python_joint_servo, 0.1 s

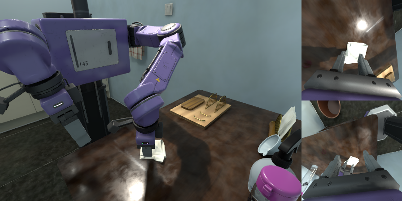R joints 140 63 39 128 -47 -75 -13, 406 -203 179, 3 24 -97, -99 10 0, 69. L joints 94 -4 66 65 -37 -105 142, 469 -29 58, -22 23 -95, -66 68 31, 40. Torso joints 689. Base. Camera 757 -278 419, -66 60 -45, 68 73 -1
right.servo_j([2.451, 1.105, 0.689, 2.229, -0.815, -1.300, -0.231])
right.gripper.move(0.069)
left.servo_j([1.632, -0.068, 1.147, 1.136, -0.641, -1.833, 2.477])
left.gripper.move(0.040)
torso.move(0.689)
base.move(0.000, 0.000, 0.000)

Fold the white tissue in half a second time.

right.servo_j([2.450, 1.104, 0.689, 2.228, -0.815, -1.301, -0.232])
left.servo_j([1.661, 0.007, 1.169, 1.270, -0.727, -1.734, 2.484])
